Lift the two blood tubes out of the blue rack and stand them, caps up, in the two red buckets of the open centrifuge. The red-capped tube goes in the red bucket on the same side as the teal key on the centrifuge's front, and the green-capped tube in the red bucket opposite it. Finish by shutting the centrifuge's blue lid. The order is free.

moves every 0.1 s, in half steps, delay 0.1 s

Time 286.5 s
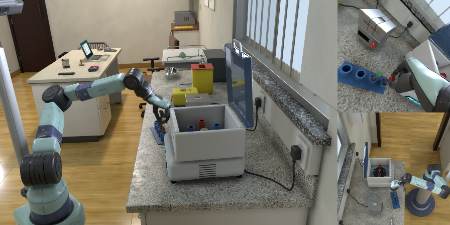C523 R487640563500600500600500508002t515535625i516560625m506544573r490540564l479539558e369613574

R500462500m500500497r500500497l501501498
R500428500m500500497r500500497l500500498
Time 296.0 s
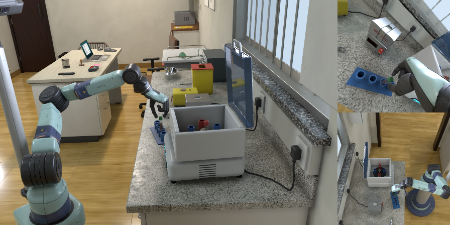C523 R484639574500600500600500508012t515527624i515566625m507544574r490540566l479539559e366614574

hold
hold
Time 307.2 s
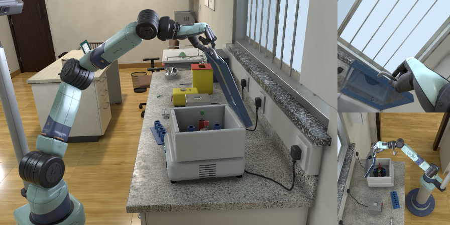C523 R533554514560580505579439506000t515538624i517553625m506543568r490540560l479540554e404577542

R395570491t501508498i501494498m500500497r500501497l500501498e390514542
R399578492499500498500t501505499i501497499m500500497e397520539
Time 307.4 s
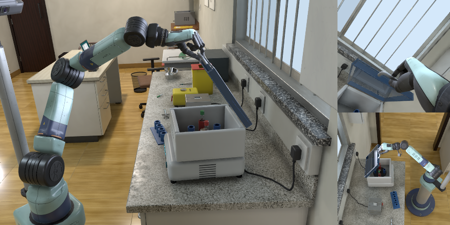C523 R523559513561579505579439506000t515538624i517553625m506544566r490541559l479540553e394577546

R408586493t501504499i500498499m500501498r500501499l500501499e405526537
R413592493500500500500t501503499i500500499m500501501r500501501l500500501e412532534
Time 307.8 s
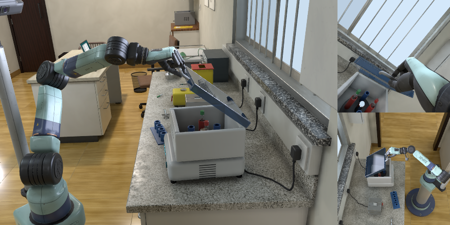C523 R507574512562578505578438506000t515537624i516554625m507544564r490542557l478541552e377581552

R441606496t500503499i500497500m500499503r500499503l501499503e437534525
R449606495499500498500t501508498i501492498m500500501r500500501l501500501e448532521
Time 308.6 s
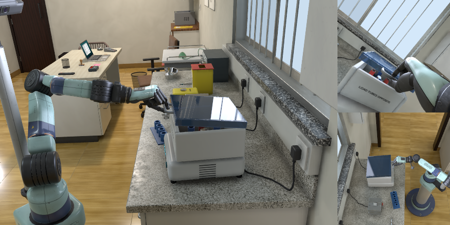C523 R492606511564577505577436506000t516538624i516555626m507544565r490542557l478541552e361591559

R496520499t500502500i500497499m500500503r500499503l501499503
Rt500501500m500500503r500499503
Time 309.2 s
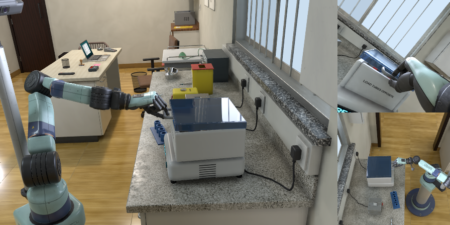C523 R491611511564577505576436506000t516538624i516558626m507544570r490541563l479540557e360592560

Rt500492501i499507499r500500502
Ri499507498r500500502
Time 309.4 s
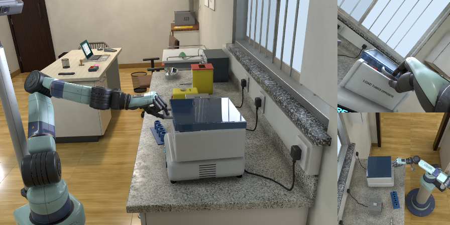C523 R491611511564577505576436506000t515537624i516559626m507544573r490541564l479540558e360592560

Rt500494500i499507498l500499501
Ri500502500r500499501
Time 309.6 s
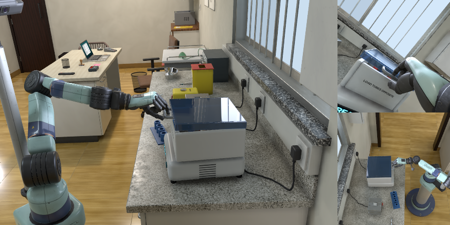C523 R491611511564577505576436506008t515531625i515563625m507544574r490541565l479540558e360592560

Ri500500501
hold
hold
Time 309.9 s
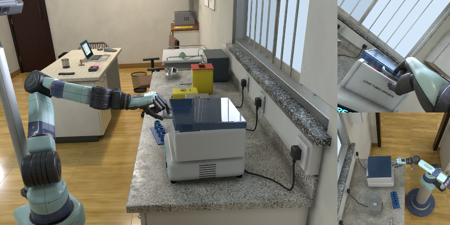C523 R491611511564577505577436506009t515530624i515565625m507544574r490540566l478539559e360592560

Ri500499500
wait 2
R487478498499500504500
R476456498500500511500e481492490
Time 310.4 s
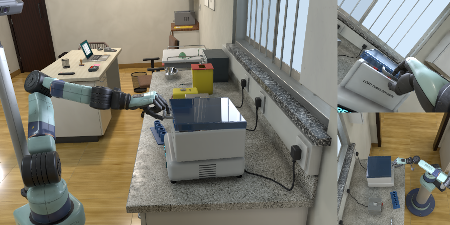C523 R491611511564577505577436506009t515530624i515564625m507544574r490540566l478539559e360592560

R483436500498500524500e498480484
R503434501498500537500e534468481
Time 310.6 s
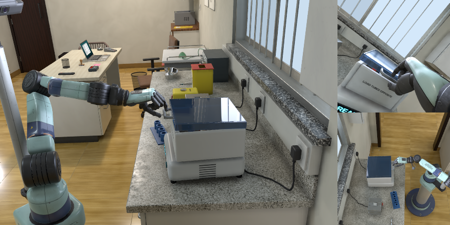C523 R488606511561579505579439506009t515530624i515564625m507544574r490540566l478539559e359591559

R528446501497500544500e566456476
R545462501496500548500e588452472
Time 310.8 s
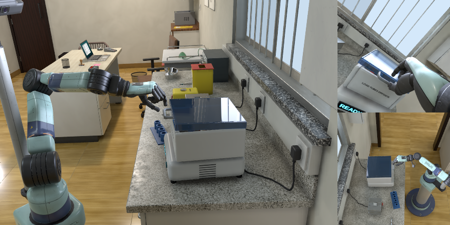C523 R489601511552585504585448507009t515530624i515564625m507544574r490540566l478539559e360589558

R558478502496500548500e604454469
R565488504496500548500
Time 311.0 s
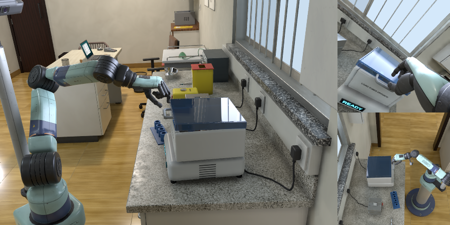C523 R492598511539592503592461507009t515530624i515564625m507544574r490540566l478539559e367585555

R569506503496500542500
R567522503497500533500
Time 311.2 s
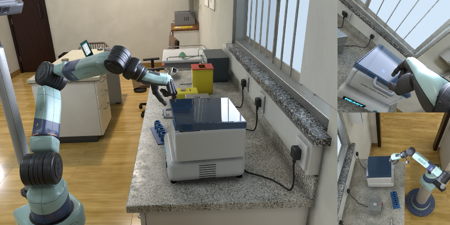C523 R497598512525597502596475508009t515530624i515564625m507544574r490540566l478539559e377581553

R548536504499500520500
R527542503
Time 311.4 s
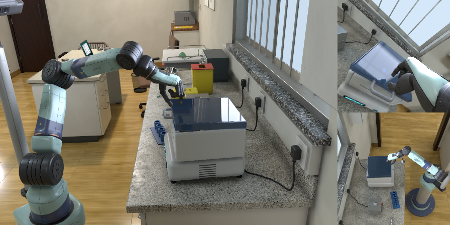C523 R503600512516599501598484508009t515530624i515564625m507544574r490540566l478539559e385579550

R509542501
R503540501e500510513
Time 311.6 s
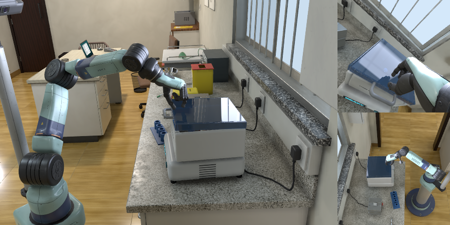C523 R505603512514599501599486508009t515530624i515564625m507544574r490540566l478539559e389579549

R503544501
R503548501
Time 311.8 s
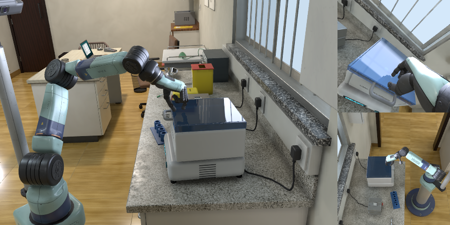C523 R505605512513599501599486508009t515530624i515564625m507544574r490540566l478539559e389579549

R503542501
hold
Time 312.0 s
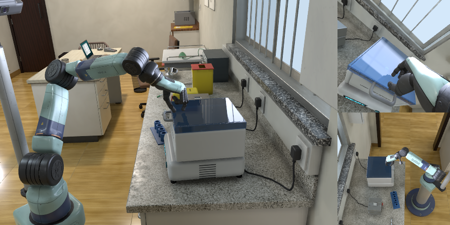C523 R504606512513599501599486508008t516531623i515564625m507544574r490540566l478539559e389579550

Rt498498502
R506540504499500498500t498497503
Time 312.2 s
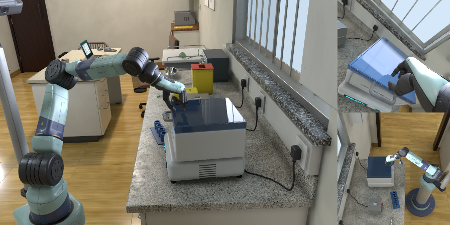C523 R504606511513599502599487508007t516532623i515564625m507544574r490540566l478539559e389579550

hold
Rt497496503
Rt497495503
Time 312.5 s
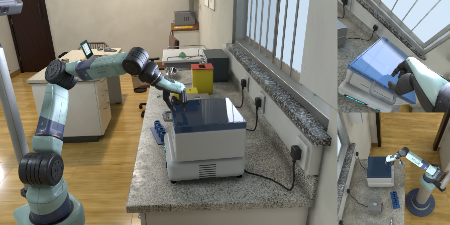C523 R504606511513599502599487507006t516532623i515564625m507544574r490540566l478539559e389579550

Rt497494502
R505530502t497479502i500513500
R503508503t497473501i500515500
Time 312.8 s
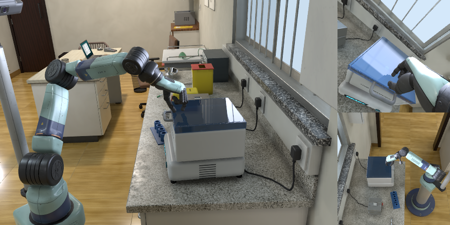C523 R504606512512599502599487507006t516533624i515564625m507544574r490540566l478539559e389579550

R498476501t497470500
R487438498t497468500e492494495
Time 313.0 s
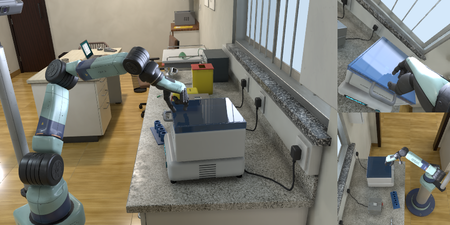C523 R505606512512599502599488507014t516530624i515574625m507544574r490540566l478539559e389579549

R473410497t499485499e488490490
R461402497t501505500e483488489
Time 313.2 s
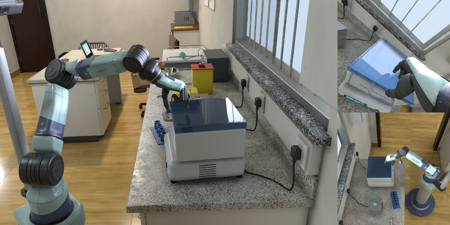C523 R504602512513599501599487508041t513506625i515579625m507544574r490540566l478539559e389578549

R456416497t502512500
R460434495
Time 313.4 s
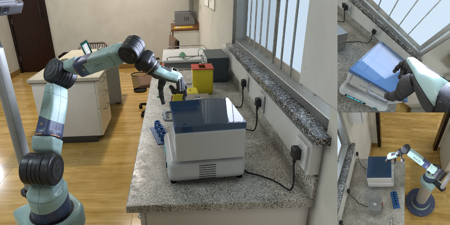C523 R501594511514599501599486508043t513504624i515579625m507544574r490540566l478539559e387577548

R471454498t501506500
R484476497
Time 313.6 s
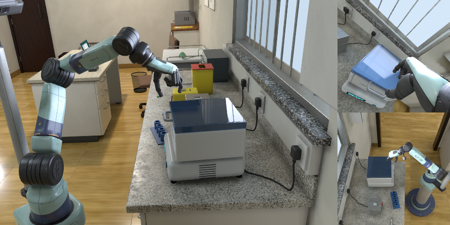C523 R497587511514599501599486508035t515512624i515579625m507544574r490540566l478539559e385576547

Rt500501500
hold
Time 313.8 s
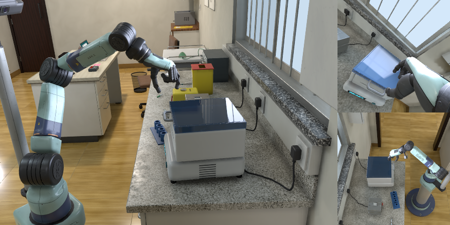C523 R495584511514599501599486508032t515514624i515579625m507544574r490540566l478539559e384576546

hold
hold
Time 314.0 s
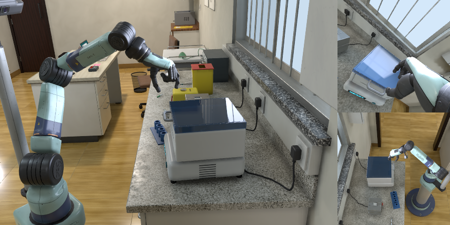C523 R495584511514599501599486508032t515514624i515579625m507544574r490540566l478539559e384576546

hold
hold
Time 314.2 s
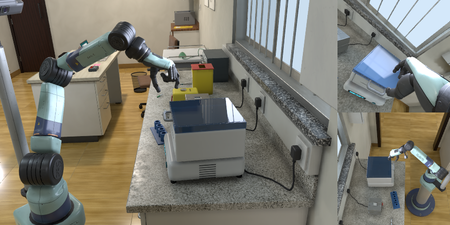C523 R495584511514599501599486508032t515514624i515579625m507544574r490540566l478539559e384576546

hold
hold
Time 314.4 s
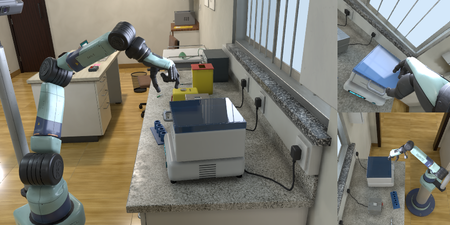C523 R495584511514599501599486508032t515514624i515579625m507544574r490540566l478539559e384576546

hold
hold
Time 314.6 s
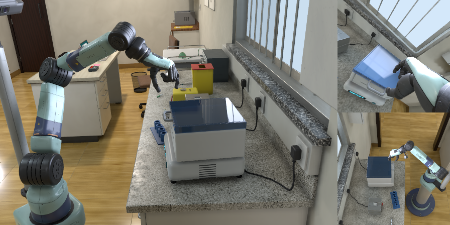C523 R495584511514599501599486508032t515514624i515579625m507544574r490540566l478539559e384576546

done
